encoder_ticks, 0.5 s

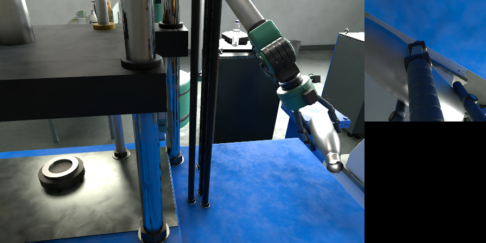R joints -24 11 46 68 41 36 17, 784 457 182, 22 52 -82, -32 -76 -57, 96. Torso joints 163. Camera 1440 -71 644, -86 12 -49, 13 99 0
1779,2169,2571,2819,2519,2461,2238,96,163

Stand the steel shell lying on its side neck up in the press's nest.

1816,1990,2774,2871,2852,2584,1618,90,163
